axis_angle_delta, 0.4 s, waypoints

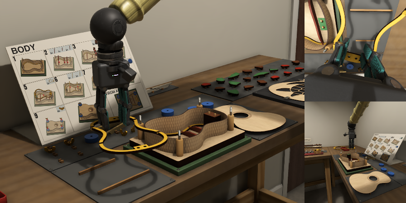R 679 81 1003, -1 2 -100, 49 87 1, 41. Base. Camera -67 938 1437, 56 -76 -33, -81 -58 -4

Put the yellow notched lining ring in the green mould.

position: -4.7 -9.5 1.2; rotation: 0.05 0.08 -1.00 28.3; gripper: 3.2
base: 0.0 0.0 0.0
